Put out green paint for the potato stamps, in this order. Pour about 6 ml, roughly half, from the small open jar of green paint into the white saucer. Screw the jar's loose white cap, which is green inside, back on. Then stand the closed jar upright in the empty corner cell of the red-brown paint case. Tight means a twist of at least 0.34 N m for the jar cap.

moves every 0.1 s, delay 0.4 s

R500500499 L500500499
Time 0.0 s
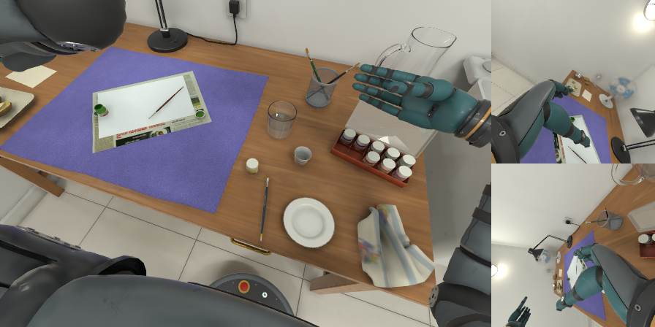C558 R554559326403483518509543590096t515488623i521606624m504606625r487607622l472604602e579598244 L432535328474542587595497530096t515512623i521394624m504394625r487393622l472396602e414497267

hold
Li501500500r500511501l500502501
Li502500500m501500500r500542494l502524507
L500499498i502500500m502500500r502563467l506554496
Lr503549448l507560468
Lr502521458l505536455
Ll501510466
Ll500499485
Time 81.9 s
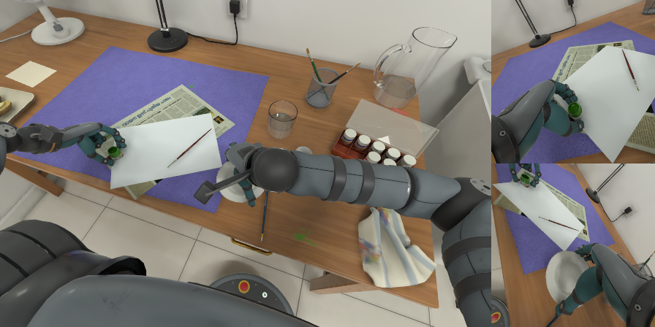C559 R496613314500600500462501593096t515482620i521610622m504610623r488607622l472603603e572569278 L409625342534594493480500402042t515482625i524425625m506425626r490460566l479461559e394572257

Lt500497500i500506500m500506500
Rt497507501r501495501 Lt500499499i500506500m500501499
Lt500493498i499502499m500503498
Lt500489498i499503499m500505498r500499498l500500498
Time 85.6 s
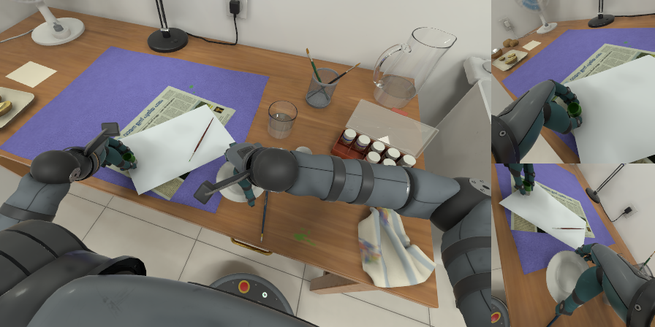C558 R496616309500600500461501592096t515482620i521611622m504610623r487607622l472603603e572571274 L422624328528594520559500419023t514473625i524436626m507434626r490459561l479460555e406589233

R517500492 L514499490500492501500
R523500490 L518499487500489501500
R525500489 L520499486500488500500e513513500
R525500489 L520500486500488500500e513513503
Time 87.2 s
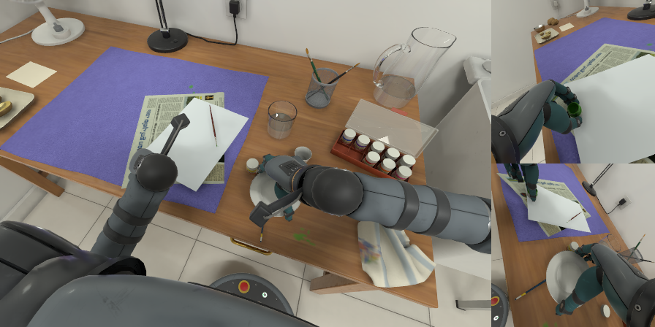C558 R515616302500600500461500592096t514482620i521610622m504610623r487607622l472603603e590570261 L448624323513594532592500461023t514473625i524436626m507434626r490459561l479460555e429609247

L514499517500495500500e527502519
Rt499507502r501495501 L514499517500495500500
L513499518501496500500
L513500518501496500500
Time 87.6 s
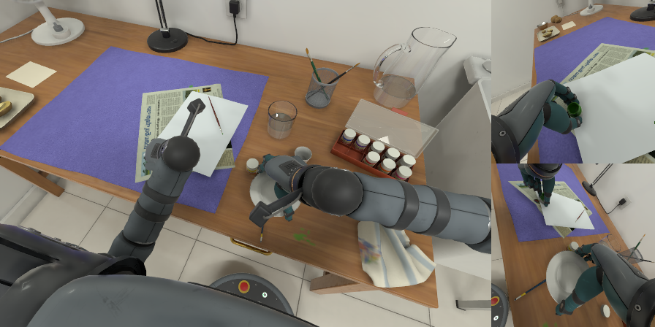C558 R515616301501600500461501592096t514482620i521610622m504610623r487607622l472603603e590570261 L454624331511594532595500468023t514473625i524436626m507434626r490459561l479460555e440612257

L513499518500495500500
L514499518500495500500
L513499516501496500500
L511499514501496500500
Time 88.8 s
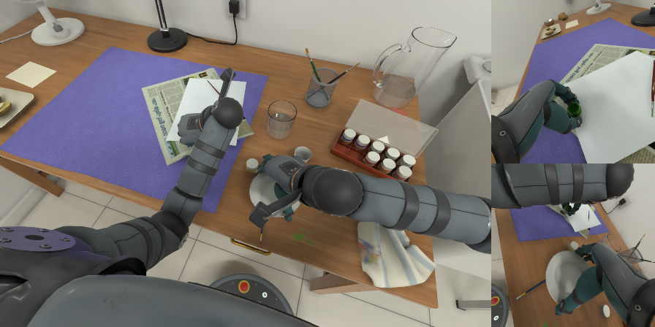C558 R515616301500600500461501592096t515482620i521610622m504610623r488607622l472603603e590570261 L467624350505594533599500484023t514473625i524436626m507434626r490459561l479460555e461608276

L499500499
L499500499500499500500
hold
Rt497507501
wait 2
L500501499
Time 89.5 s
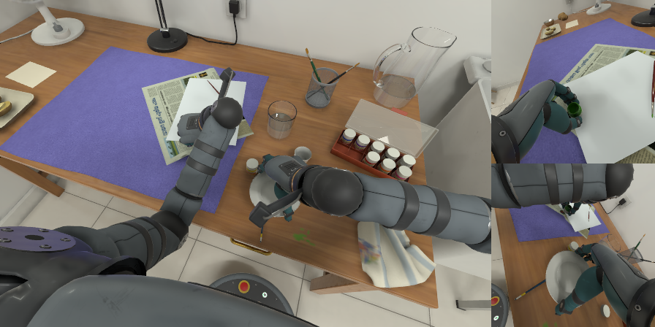C558 R515616301500600500461501592096t515482620i521610622m504610623r488607622l472603603e590570261 L467624350505594533599500484023t514473625i524436626m507434626r490459561l479460555e461608276

L500503499
L500505499
L500506499
L500505499
L500503499t501492499i499503499
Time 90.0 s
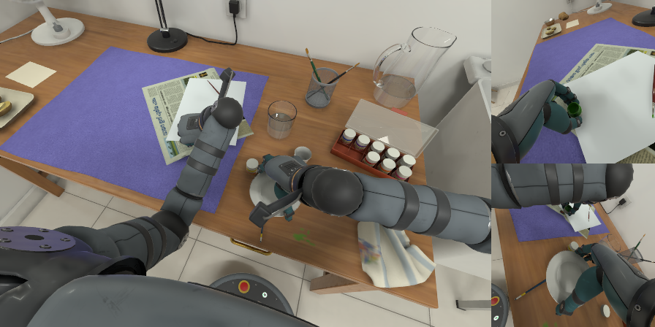C558 R515616301500600500461501592096t514482620i521610622m504610623r488607622l472603603e590570261 L467625350505594533599500485023t514473625i524436626m507434626r490459561l479460555e461608276

Lt501496499i500499499m500501499r500500501l500500501
Lt501503500i500493500m500495500r500500502l501501503
Lt500508500i500489500m500490500r499499503
Lt500509500m500491500r500500502l500501503
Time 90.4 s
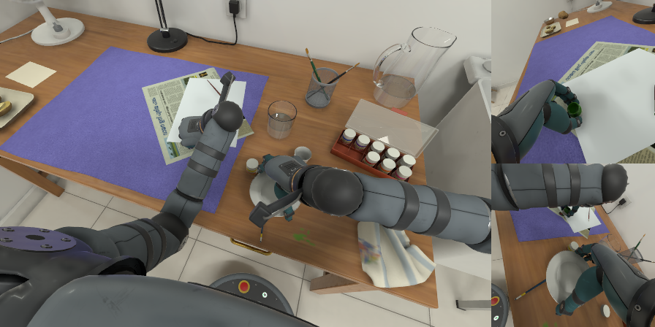C558 R515616301500600500461501592096t514482620i521610622m504610623r488607622l472603603e590570261 L467627350505594533599500485023t514473625i524436626m507434626r490459561l479460555e461608275

Lr500500502
Rt499507502i500492503m500496501 Lt500502500
Lr500500502
L500499499500501500500r500501501
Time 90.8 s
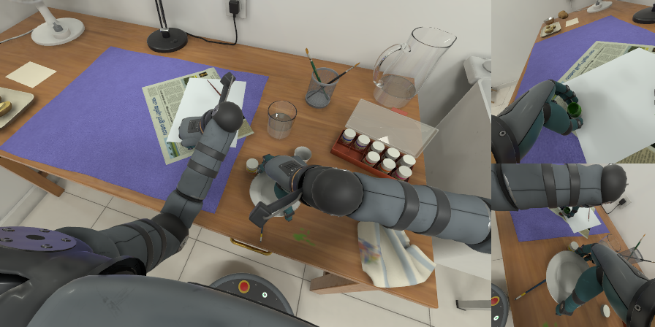C558 R515616301500600500461501592096t514482620i521610622m504610623r488607622l472603603e590570261 L467627350505594533599500485036t515478625i524427626m507427626r490459564l479461558e461608275

L499498499501503500500
L499498499501507500500
L499496500500512500500
L499495500500516500500e482501498
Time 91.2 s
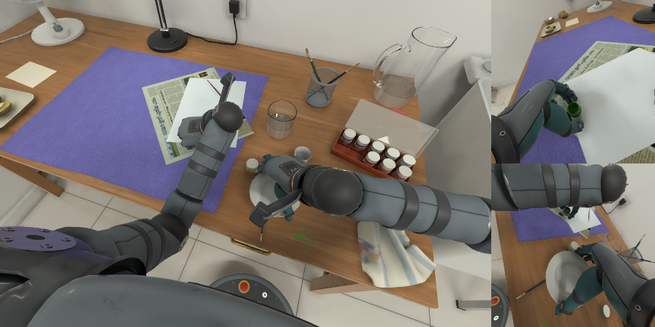C558 R515616301500600500461501592096t515482620i521610622m504610624r488607622l472603603e590570261 L467627350505594533599500485043t515482625i524424625m507424626r490459566l478461559e461608275

L499496499500517500500
L499497500500518500500
L499499500500518500500
L499500500500518500500
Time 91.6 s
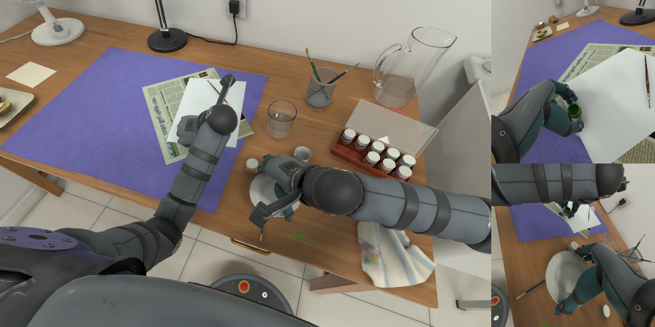C558 R515616301500600500461501592096t515482620i521610622m504610624r488607622l472603603e590570261 L467626351510594533596500471043t515482625i524424625m507424626r490460566l478461559e458609274

L499499500500518499500
L499499500500518499500
L499500499501518500500
L499499500501518500500
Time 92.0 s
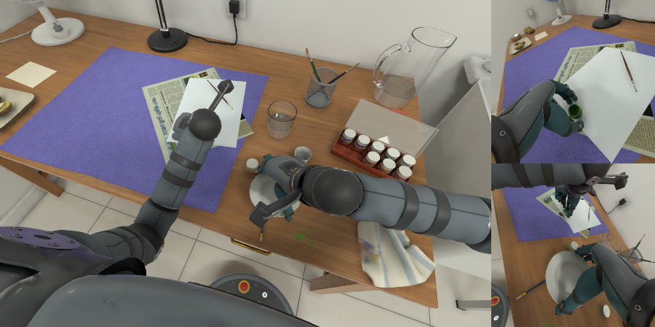C558 R515616301500600500461501592096t515482620i521610622m504610624r488607622l472603603e590570261 L467625351518594528584500446043t515482625i524424625m507424626r490460566l478461559e449610271

L499499500500518500500
L499499500500518500500e478493500
L500499500500518500500
L500499500500518500500
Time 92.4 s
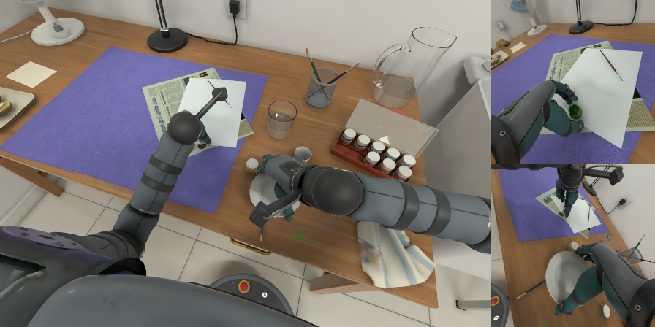C558 R515616301500600500461501592096t515482620i521610622m504610624r488607622l472603603e590570261 L467626351526594522566500425043t515482625i524424625m507424626r490460566l478461559e441609268

L499500500500518499500
L499499500500518499500
L500499500501518500500
L500499500501518500500
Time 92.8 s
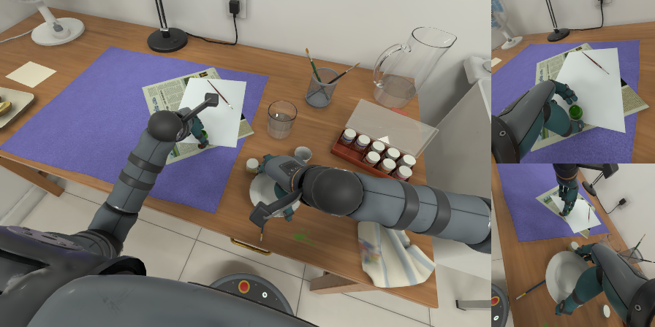C558 R515616301500600500461501592096t515482620i521610622m504610624r488607622l472603603e590570261 L467625351531594514542500409043t515482625i524424625m507424626r490460566l478461559e431607268

L500500500500518500500
R499500499 L501499500500518500500
R495500500 L501499500500518500500
R490500502 L500499500500518500500
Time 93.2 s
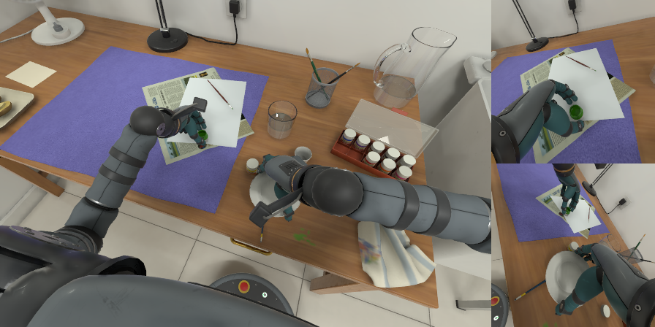C558 R515616301500600500461501592096t515482620i521610622m504610624r488607622l472603603e590570261 L467625351534594505515500401043t515482625i524424625m507424626r490460566l478461559e424603268

R482500505 L500499500500518500500
R475501507t498507501i498493502 L501499500500518500500
R472501508e475502519 L501499500501518499500
R471501508e474501518 L501499500501518499500
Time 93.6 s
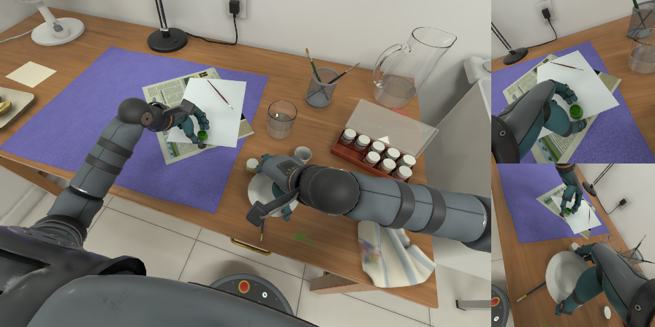C558 R514616302500600500461501592096t515482620i521610622m504610624r488607622l472603603e589570262 L467625351534594495487500401043t515482625i524424625m507424626r490460566l478461559e418598271

R471500508e473503516 L501499499500518500500
R471500507e473503514 L501499500500518501500
R471500508501500501500e472502512 L501500500500518500500
R472501508 L501499499500518500500
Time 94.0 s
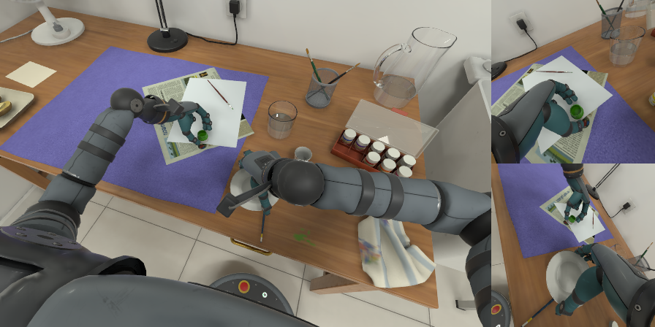C558 R503617305501600499461501592096t515482620i520610622m504610624r488607622l472603603e580572269 L467625351532594486460500408043t515482625i524424625m507424626r490460566l478461559e416594275

R473502507 L502499499501518500500
R474502507 L502499499501518500500
R477504506 L501499500500518500500
R480506505 L501499500500518500500
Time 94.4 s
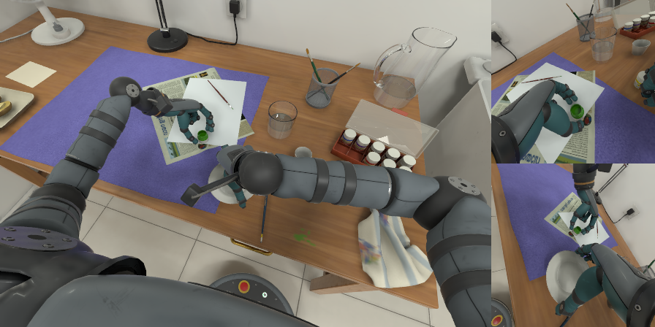C558 R489617310500600500461500592096t515482620i520610622m504610624r488607622l472603603e568573275 L467626351527594477436500423043t515482625i524424625m507424626r490460566l478461559e418591282

R483507504 L502499499500518500500
R486509503 L502499499500518500500
R489511503 L502500499501518500500
R490511502t497507502i500492503m501496500 L501501499501518501500
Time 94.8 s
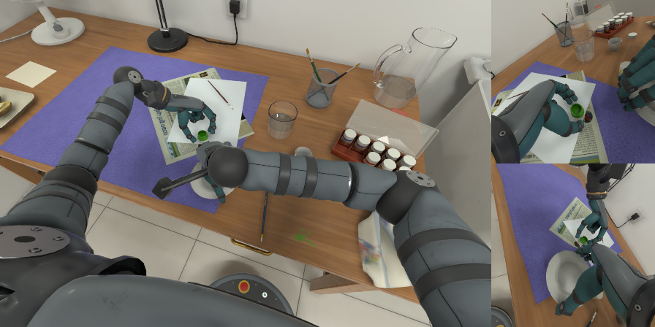C559 R478617318500600500462500593096t515482620i520610622m504610624r488607622l472603603e556572282 L468623357519594471416500445043t515482625i524424625m507424626r490460566l478461559e422586295

R492510502 L501502498500517501500
R493510501 L502502498500515500500
R496509500e494509496 L502501498500511500500
R499506499e496510495 L501500498500507500500t500496500i500503500m500504500
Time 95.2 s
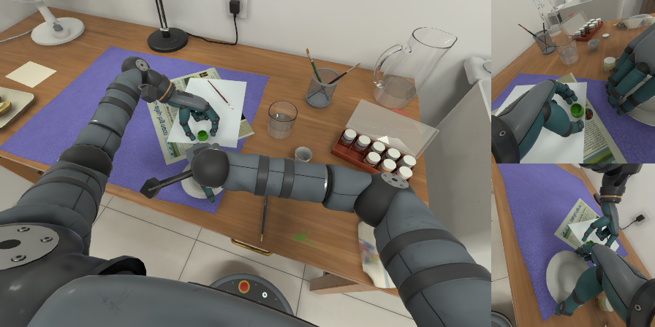C559 R472622320500600500462500593096t515482620i520610622m504610624r488607622l472603603e549574282 L468624357511594467404501470043t515482625i524424625m507424626r490460566l478461559e429581303

R500503499e498506497 Lt500494500i500505500m500506500
R501502499 L501499498501501500500t500494500i500505500m500506500
Lt500494500i500505500m500506500
Lt500495500i500505500m500506500
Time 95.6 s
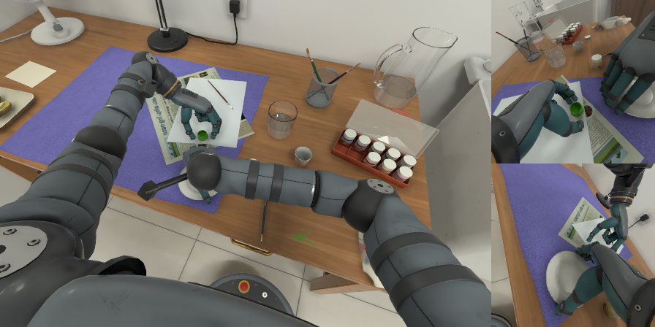C559 R469626321500600500462500593096t514482620i521610622m504610623r488607622l472603603e545576281 L468625357504594465400500490043t515482625i524424625m507424626r490460566l478461559e436576309

Lt500495500i500505500m500506500
Lt500494500i500506500m500506500
Lt500499500i500501500m500506500
Lt500495498i499502499m499502499
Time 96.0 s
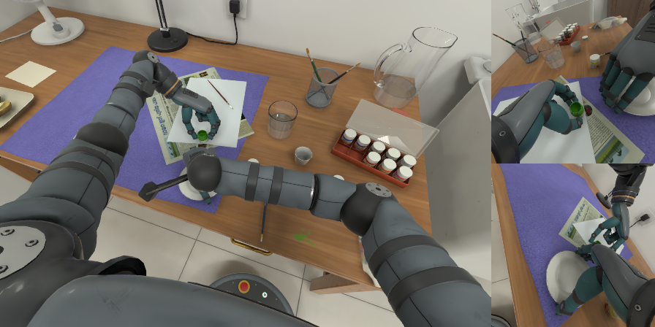C559 R469627321500600500462500593096t514482620i521610622m504610623r488607622l472603603e545578281 L468624357503594466400501493028t515474625i524431625m507432626r490460566l478461559e437575310

L501499497t501491497i499503499m499502498r500500497l501499498
Lt501492498
L501499497t501494499r500500497l501500497
Rt499508502 Lt500495499r500499498l500500498
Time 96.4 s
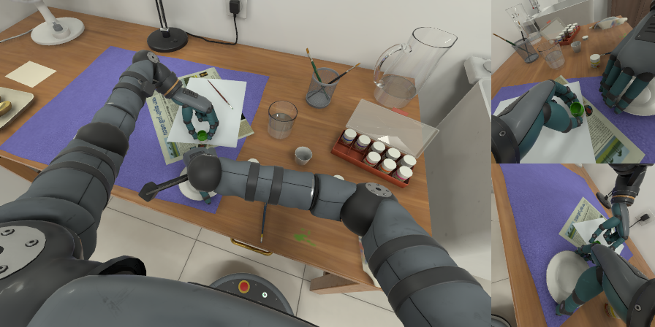C559 R469627321500600500462500593096t514482620i521610622m504610623r488607622l472603603e545578281 L468624357503594466400501492024t515474625i524434626m507437627r490460566l478461559e437575310

Lr500499498
Ll500499499
Rt499504501i499496501m500498500r500498501
Rt499500500i500499500m500499500r500499500
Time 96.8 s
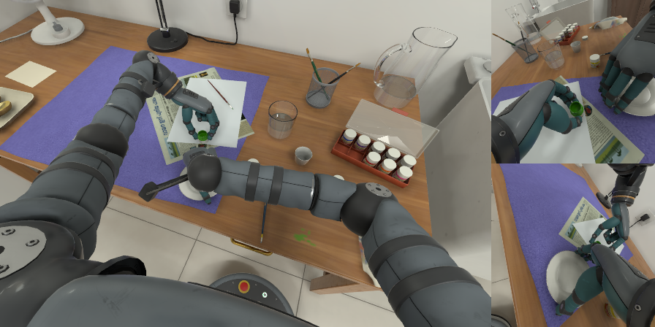C559 R469627321500600500462500593096t514482620i521610622m504610623r488607622l472603603e545578281 L468625357503594466400501492023t515473625i524433626m506436625r490460563l479460556e437576310

Rt500499499i500501499m500501499r500501499l500501500 Lt501494499r500499499l500500499
Rt500498499i500502499m500502499r500502499l500502499
Rt500498499i500502499m500503499r500502499l500503498
Rt500498498i500503498m500503498r500503499l500502498 Lt500493499
Rt500494496i500509494m500508495r500510493l500512491
Rt500492495i500510493m500510493r500513491 Lr499500499
Rt498494496
Rt500497497r500506496l499505496 Lt501493498
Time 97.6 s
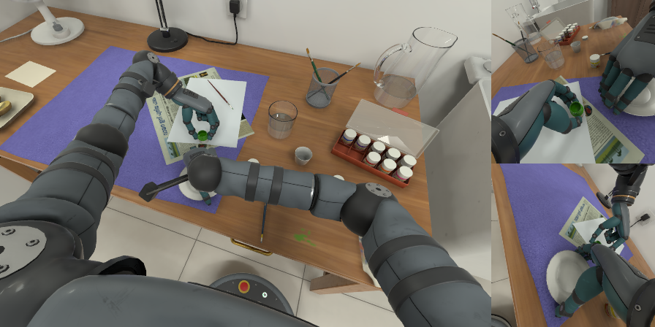C559 R469627321500600500462500593096t515479619i521613621m504612622r488609621l472604602e545578280 L468624357503594466400501492023t515473625i524434626m506436625r490458560l479460554e437576310

Rt501499499i500500499l499504496 Ll500500499
hold
R500498499
R500494499
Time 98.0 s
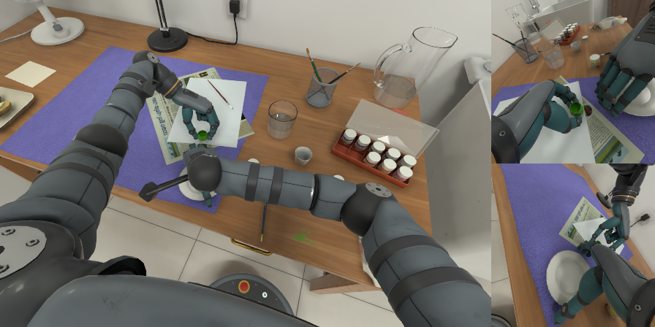C559 R469627321500600500462500593096t514471614i521623614m504622615r488622612l472616594e545578280 L468624357503594466400501492023t514473625i524434626m506436625r490458560l478460554e437576310

R501488498
R503482498
R508480497
R516480494
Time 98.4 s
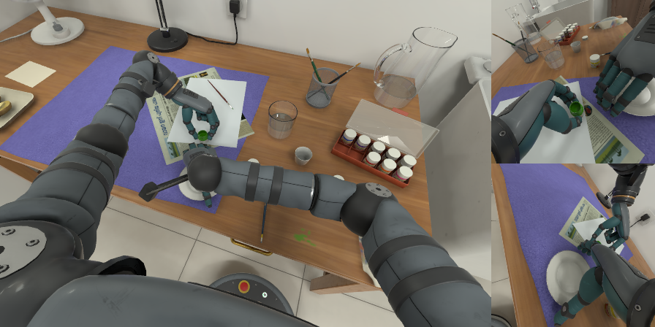C559 R469627321500600500462500593096t515470613i521623613m504623614r487624611l472618591e545578280 L468624357503594466400501492023t515472624i524433626m506436625r490458559l478460554e437576310

R526482490
R534484488
R539488487500499500500
R541492487499498499500e541494491
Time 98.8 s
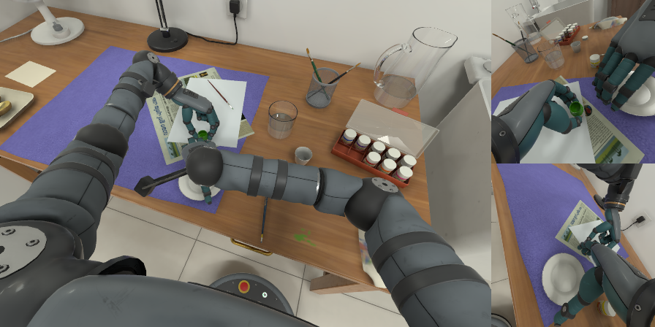C559 R471620321500600500462500593096t515470613i521623613m504623614r487624611l472618591e546575282 L468624357503594466400501492023t515472624i524433626m506436625r490458559l478460553e437576310

R542495488499497499500e542493487
R543498488500495500500e543495481
R544500488500495500500e544495476 L501498497
R543500488499496500500e541493474 L501495497
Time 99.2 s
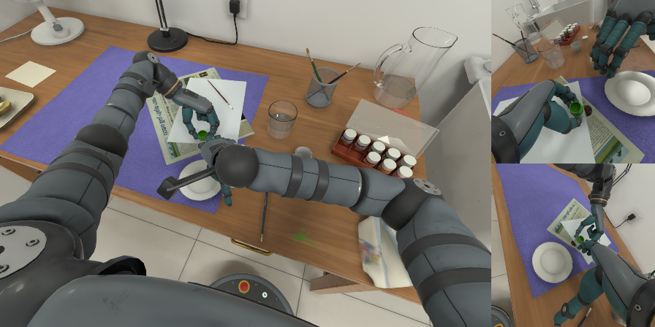C559 R484613316499600501462499592096t515470613i521623613m504623614r487624611l472618591e560574280 L468624357503594466400501492023t515472624i524433626m506436625r490458559l478460553e437576310

R542500488499496500500 L500490496i499505499r500500499
R540500490500495500500 L500486495
R532500491500496500500 L500485494501500500500
R522500493 L501486493502500500500
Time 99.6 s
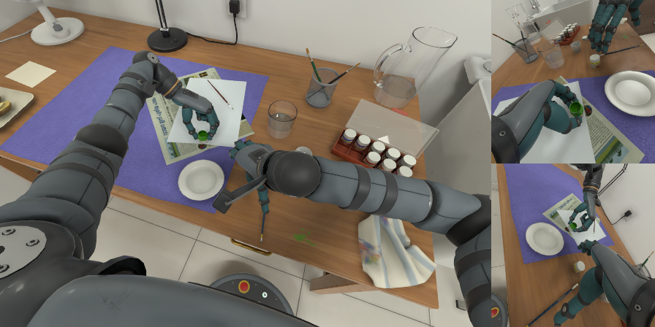C558 R503614306500600501455499589096t515470613i521623613m504623614r487624611l472618591e580574267 L468627351504594466400501491023t515472624i524433626m506436625r490458559l478460553e437578304

R512499496500499499500 L501488491505500500500
L501490487508500501500
R501500499 L500493485510500501500
L501495484511500501500
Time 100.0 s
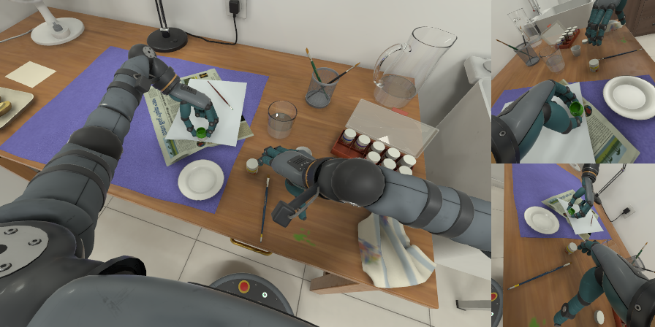C558 R520614302499600500449499586096t515470613i521623613m504623614r487624611l472618591e595570254 L468621350504594467400501491023t514472624i523434626m506436625r490458559l478460553e433579303

L501496483512500501500
L501497482513500501500
L501497482513500501500
L501497483512500501500
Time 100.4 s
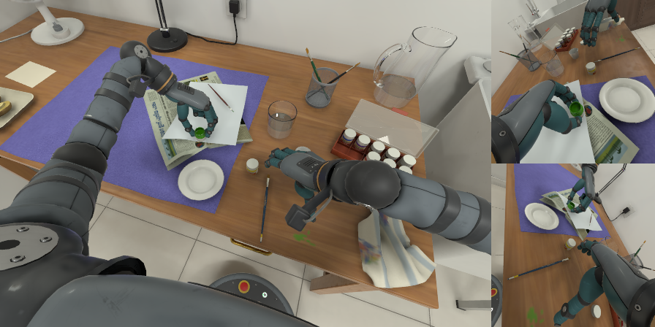C558 R523614301500600500448500586096t515470613i521623613m504623614r487624611l472618591e597569252 L468617346502597478400500491023t514472624i523434626m506436625r490458559l478460553e426583296

L501497487510500501500
L501498491506500501500
L501498494503500500500
L501499497
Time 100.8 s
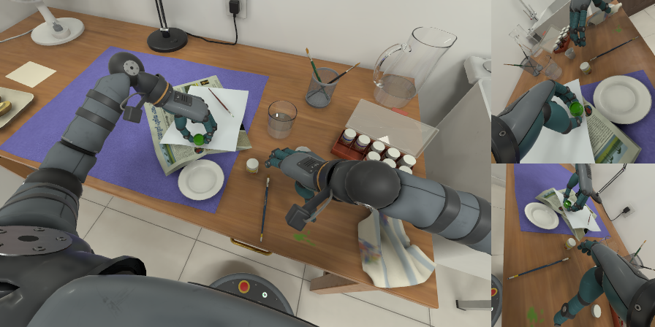C558 R523614301500600500448500586096t515470613i521623613m504623614r487624611l472618591e597569252 L468616340501600497400500491023t514472624i523434626m506436625r490458559l478460553e416586286

hold
hold
hold
hold
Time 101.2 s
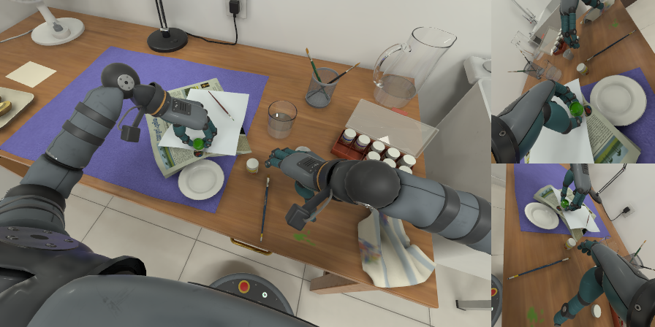C558 R523614301500600500448500586096t515470613i521623613m504623614r487624611l472618591e597569252 L468615336499600508400500491023t514472624i523434626m506436625r490458559l478460553e412587280

L500500499
L500500500
hold
hold
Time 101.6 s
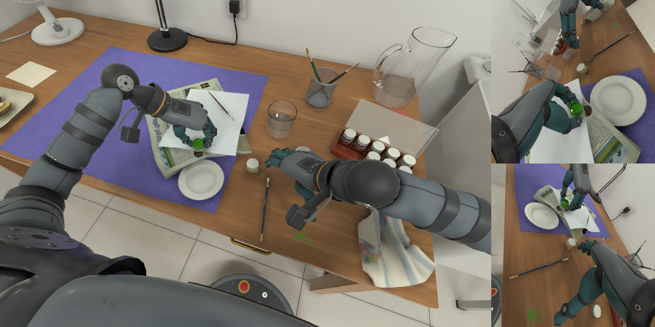C558 R523614301500600500448500586096t515470613i521623613m504623614r487624611l472618591e597569252 L468615336500600508400500491022t514472624i523434626m506436625r490458559l478460553e412587280

hold
hold
hold
hold
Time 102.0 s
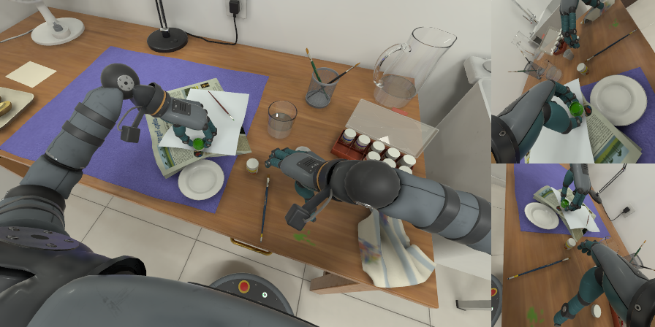C558 R523614301500600500448500586096t515470613i521623613m504623614r487624611l472618591e597569252 L468616336500600508400500491022t514472624i523434626m506436625r490458559l478460553e412587280

hold
hold
hold
hold
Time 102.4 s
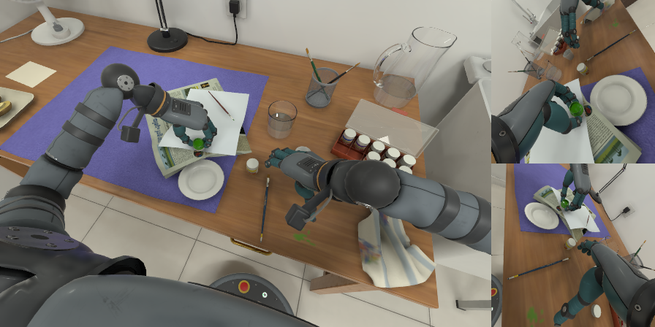C558 R523614301500600500448500586096t515470613i521623613m504623614r487624611l472618591e597569252 L468616336500600508400500491022t514472624i523434626m506436625r490458559l478460553e412587280

hold
hold
hold
hold
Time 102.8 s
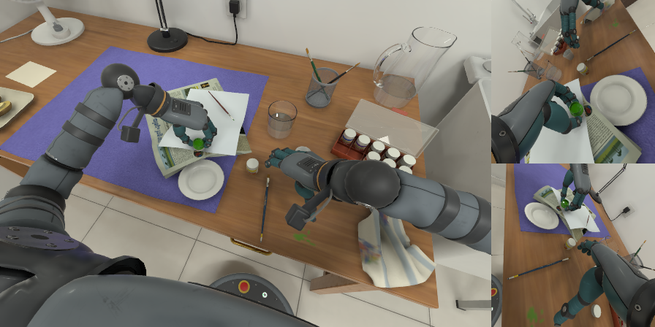C558 R523614301500600500448500586096t515470613i521623613m504623614r487624611l472618591e597569252 L468616336500600508400500491022t514472624i523434626m506436625r490458559l478460553e412587280

hold
hold
hold
hold
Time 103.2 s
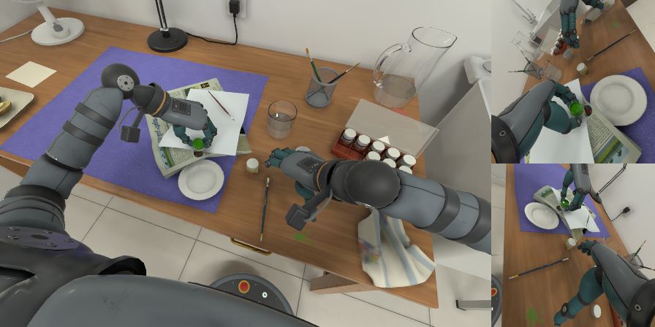C558 R523614301500600500448500586096t515470613i521623613m504623614r487624611l472618591e597569252 L468616336500600508400500491022t514472624i523434626m506436625r490458559l478460553e412587280

hold
hold
hold
hold
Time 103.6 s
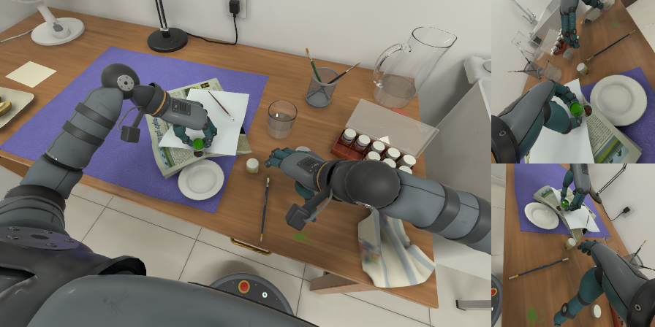C558 R523614301500600500448500586096t515470613i521623613m504623614r487624611l472618591e597569252 L468616336500600508400500491022t514472624i523434626m506436625r490458559l478460553e412587280

hold
hold
hold
hold
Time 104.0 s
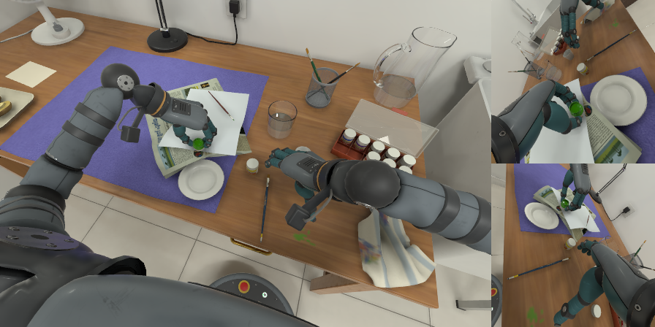C558 R523614301500600500448500586096t515470613i521623613m504623614r487624611l472618591e597569252 L468616336500600508400500491022t514472624i523434626m506436625r490458559l478460553e412587280

hold
hold
hold
hold
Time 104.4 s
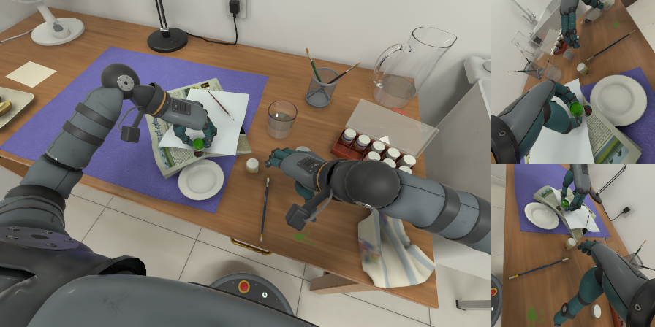C558 R523614301500600500448500586096t515470613i521623613m504623614r487624611l472618591e597569252 L468616336500600508400500491022t514472624i523434626m506436625r490458559l478460553e412587280

hold
hold
hold
hold
